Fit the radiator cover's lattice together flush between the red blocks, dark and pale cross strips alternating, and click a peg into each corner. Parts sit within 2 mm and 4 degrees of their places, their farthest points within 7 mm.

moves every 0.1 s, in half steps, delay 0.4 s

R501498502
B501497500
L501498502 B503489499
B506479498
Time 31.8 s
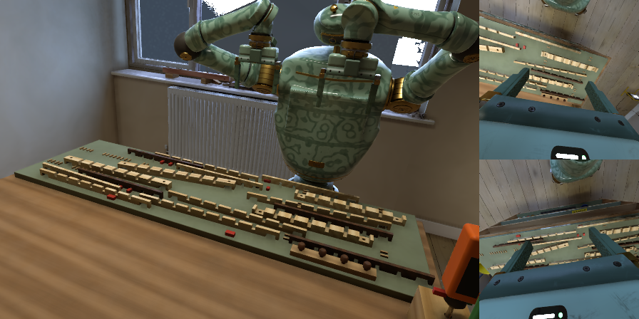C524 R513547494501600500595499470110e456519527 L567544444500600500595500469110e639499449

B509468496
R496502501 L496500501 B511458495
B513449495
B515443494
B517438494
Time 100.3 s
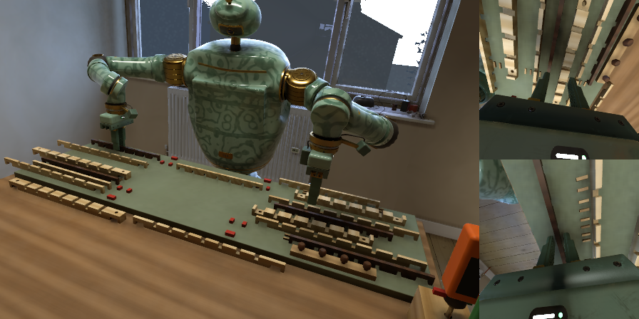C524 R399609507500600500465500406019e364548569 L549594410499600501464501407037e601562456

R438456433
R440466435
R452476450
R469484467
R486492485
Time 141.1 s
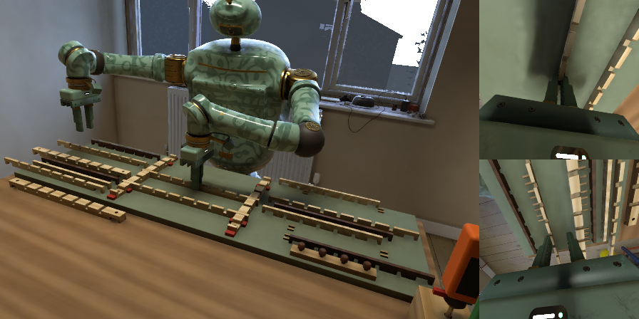C524 R380587487500600500464500407030e363543556 L476609445500600499463499407008e547566441

L500480502
L506468499
L527456493e525474492
L552452487500500500503
L580466480
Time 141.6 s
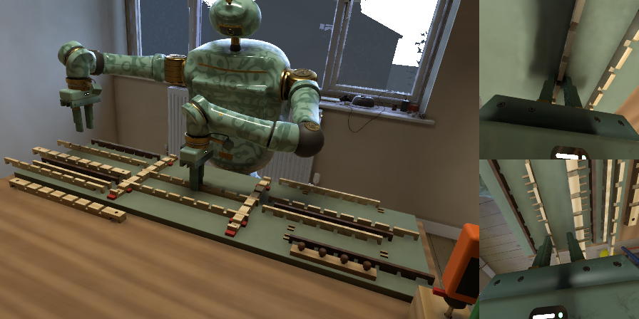C524 R380587487500600500464500407030e363543556 L476609445501600500463500407020e547565441

L597482474
L604492472
L606496471500500500500e602504522
L606498471e600508529
L606500471
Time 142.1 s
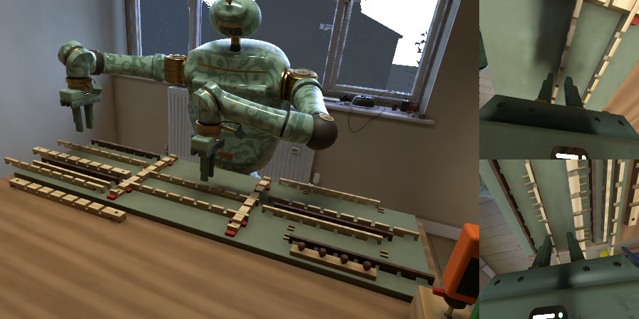C524 R380587487500600500464500407030e363543556 L486599443500600499463499407023e557559439

L606500469
L606498469
L606498471
L604498472
L604498472
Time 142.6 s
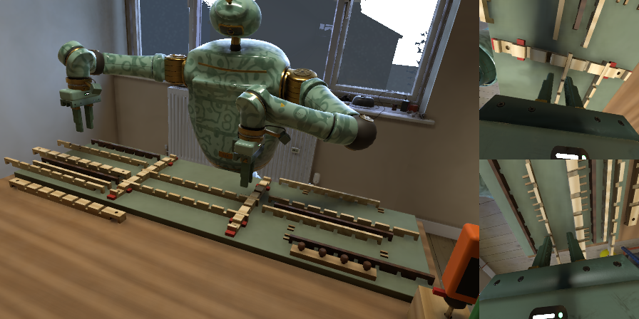C524 R380588487500600500464500407030e363543556 L513598435499600499463499407023e583559445

L604498472
L606498471
L604500472
L597504474
L587510476
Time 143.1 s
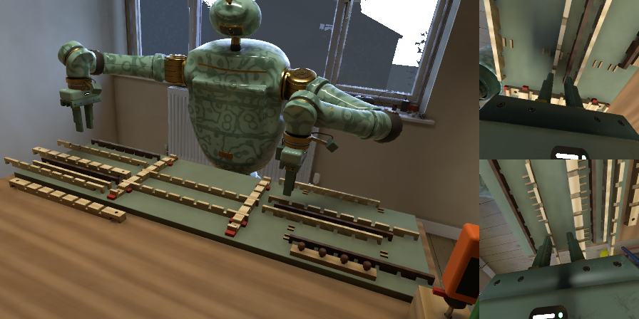C524 R380587487500600500464500407030e363543556 L541598427499600500463499407023e605556458

L560520483
L531524490
L510516498
hold
L500500502
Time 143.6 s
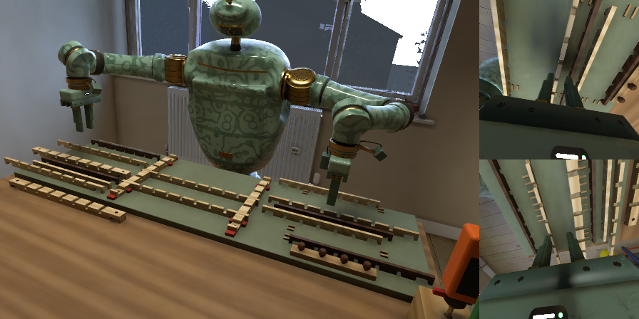C524 R380587487500600500464500407030e363543556 L566599420499600500463500407023e618551471

hold
L500502500
L500514500
L500526502
L500528502
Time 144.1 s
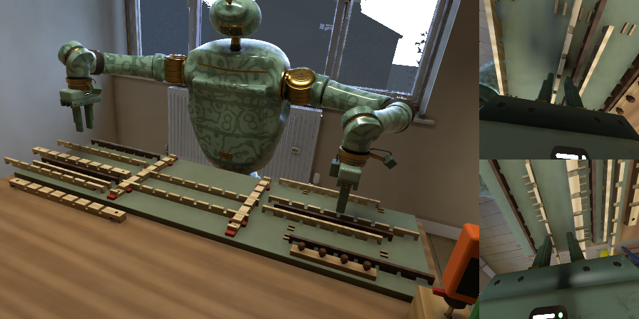C524 R380587487500600500464500407030e363543556 L571602419499600500463499407023e619550473

L500522500
L498514500
hold
hold
hold
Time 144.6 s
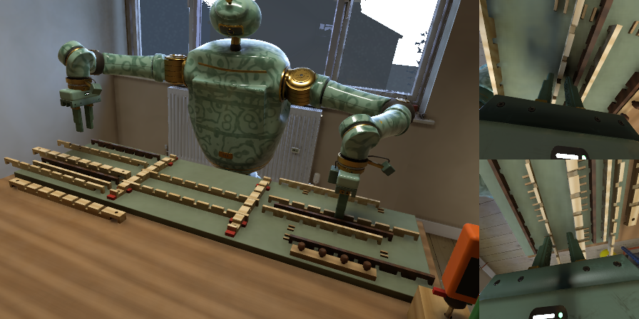C524 R380587487500600500464500407030e363543556 L571607419500600500463500407023e619551473

L502498501500498500478
hold
L500500500500500500500
hold
L500492500
L500476502
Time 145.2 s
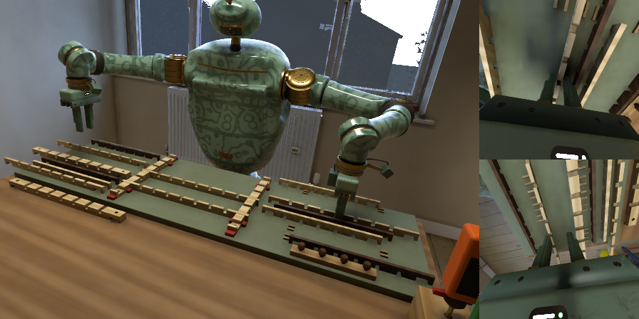C524 R380587487500600500464500407030e363543556 L571609419499600500464500407007e619552473

L491460504
L476452510
L451460520
L424474533
L405488540
L397496542
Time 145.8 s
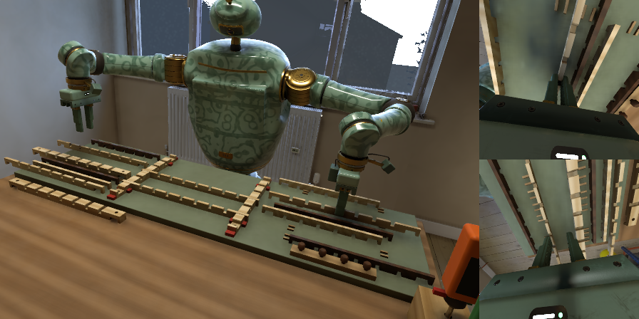C524 R380587487500600500464500407030e363543556 L570604419499600499464499407008e619551473

L397498542
L397498542
L397498542
L399500542
L399500542
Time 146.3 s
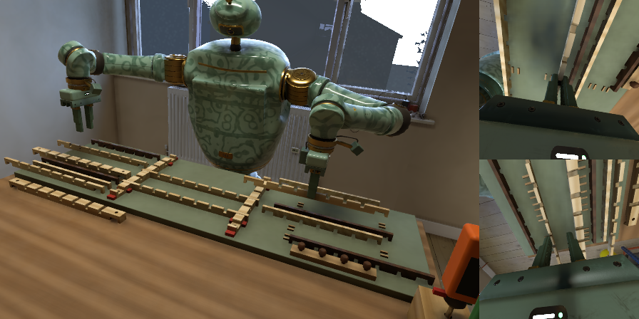C524 R380587487500600500464500407030e363543556 L550598427500600499464500407008e611555464

L397498542
L397498542
L400498544e402506463
L400498544e398506470
L399498542e395502477
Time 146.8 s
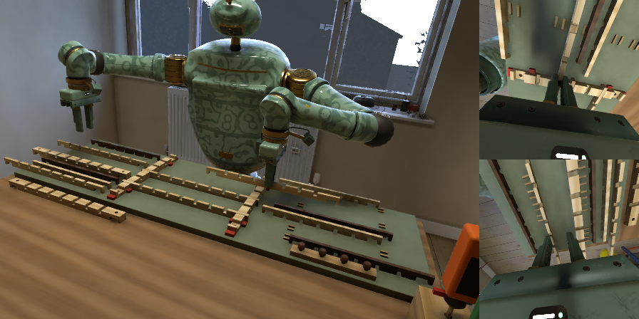C524 R380587487499600500464500407030e363543556 L523598438501600499464500407008e593558450

L401502539
L406508538
L427514531
L455520519
L480520509
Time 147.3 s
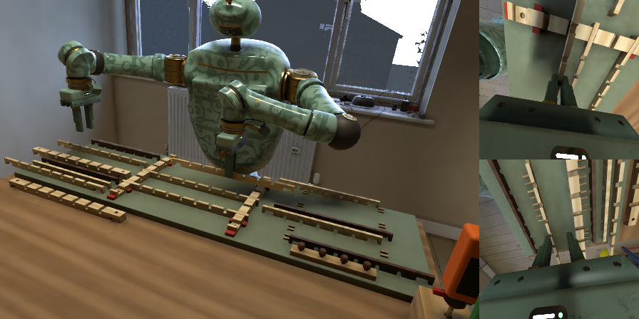C524 R380587487499600500464500407030e363543555 L496598449501600499464500407008e566558440

hold
hold
hold
L500500502
L500502500
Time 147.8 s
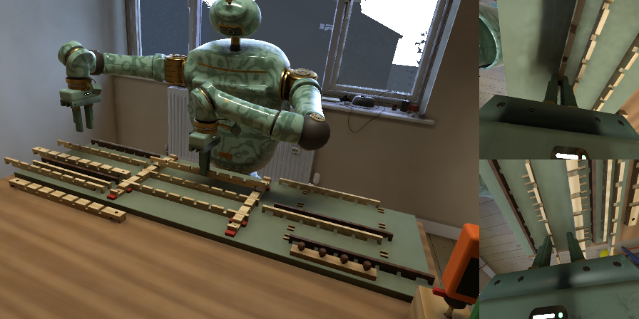C524 R380587487500600500464500407030e363543555 L480602455501600499464500407008e549560440

L500506500
L500508502
L500510502
L500510500
L500512500e501518506
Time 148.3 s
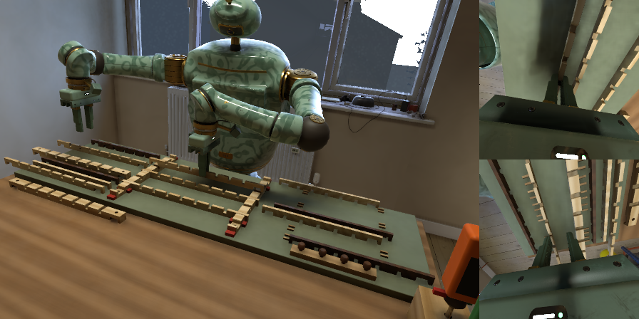C524 R380588487500600500464500407030e363543556 L480603455500600499464500407008e549561440

L500514502
L500514502
L500516502
L502516501
L502520500
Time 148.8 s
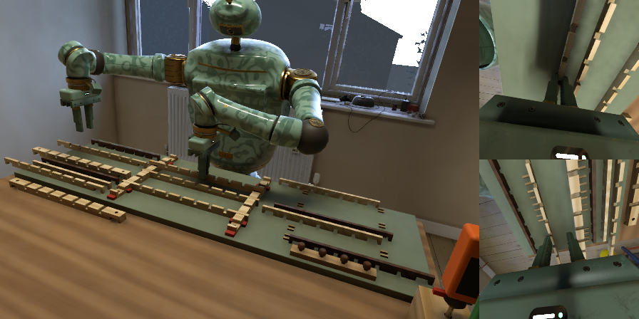C524 R380587487500600500464500407030e363543556 L480606455500600499463500407008e549563441

L500522502
L499514502
hold
hold
R500502485500500500506 L500506502500500500512
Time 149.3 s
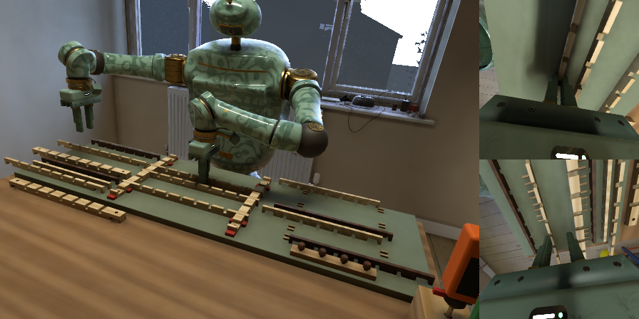C524 R380588487500600500464500407030e363543556 L480609455500600499463500407008e550566442

R503504470 L500504502
R507508447 L500498500
R509510428 L500490500
R511512413 L500480500
R511514404 L504464499
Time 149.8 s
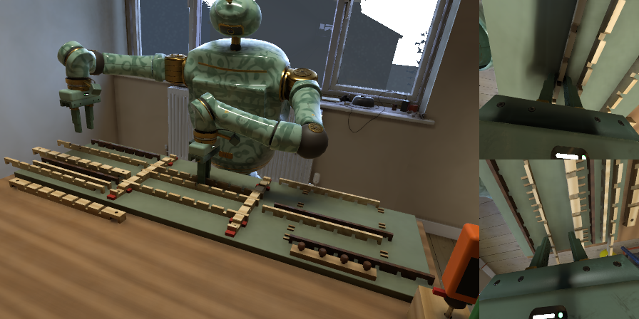C524 R380588485500600500464500407036e363543555 L480609455500600499463499407020e550567442

R512514400 L518442491
R512514398 L539430482500500500511
R512514400 L566440469e564460492
R512516400 L587460460e589478500
R510524401 L599476452e604490511
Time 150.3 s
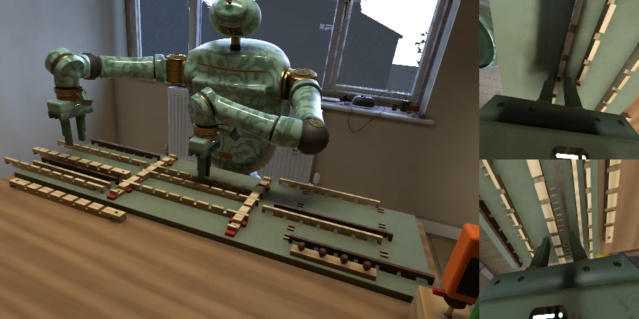C524 R382591464500600501464501407036e367544536 L480604455500600499463499407020e550563441

R510532407 L603482450e602492520
R508548426 L603486451501500498500e599496527
R507558445 L601486452
R503552470 L601486452
R500538490 L603486451
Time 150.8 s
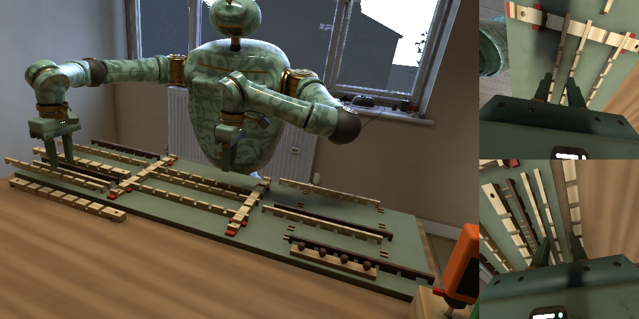C524 R385597438500600501464501407036e380545511 L500592445499600499464499407031e568554440

R498520499 L603486451
L601488452
L596488455
L589488459
L568490468
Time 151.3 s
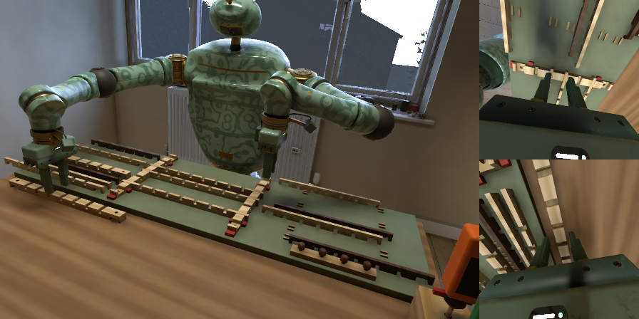C524 R386609428499600501464500407036e392551500 L527588432500600500463500407031e593552449

L544492479
L522496488
hold
hold
L499498502
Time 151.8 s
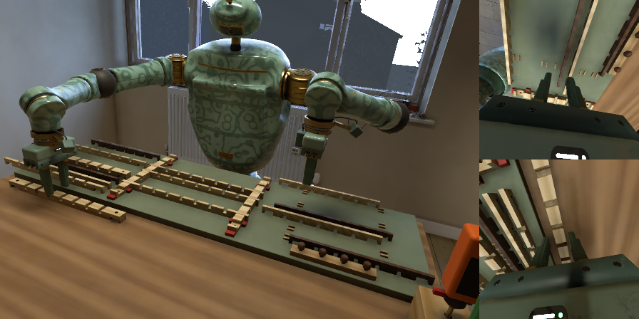C524 R386609428499600500465500406036e392551500 L549586422499600500463500407031e607550459

R500500500
R500512500
R500526502
R500528502
R500522500
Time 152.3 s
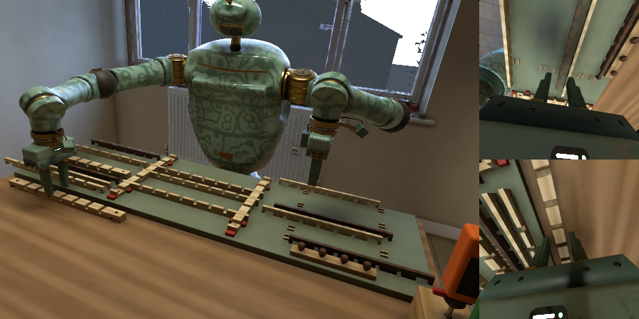C524 R386609428499600500465500407036e392551500 L550585421500600500463500407031e608550460

R500512500
hold
R500500502
R500500502500502500464
hold
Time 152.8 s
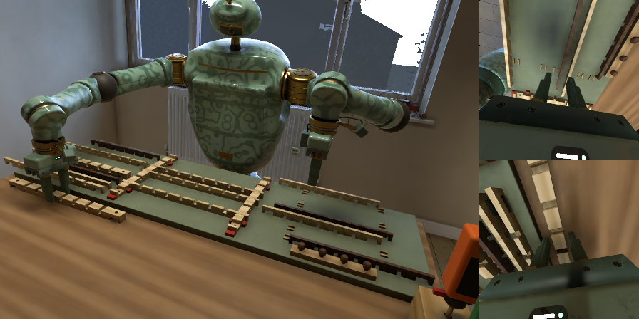C524 R386615428499600500465500406036e393554499 L550585421500600500463500407031e608550460

R500498500500500500500
hold
hold
hold
R500494502
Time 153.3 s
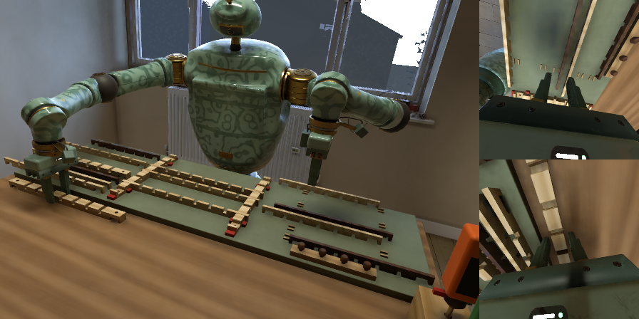C524 R386616428499600500464500407036e393554499 L550585421500600500463500407031e608550460

R500480502
R500464502
R500448502
R506440500
R540446496
R576462491
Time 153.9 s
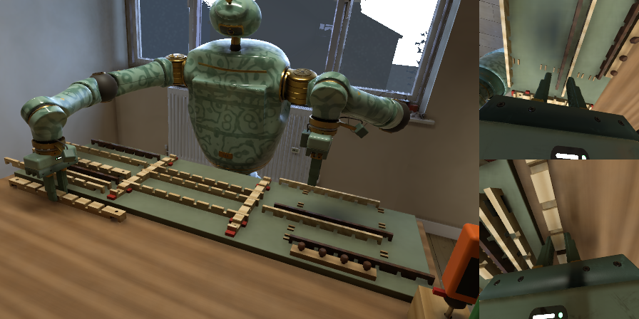C524 R386614428499600500464500407021e393553499 L550585421500600500463500407031e608550460

R600478489
R611490489
R614496488
R616498487
R616498487e554510468
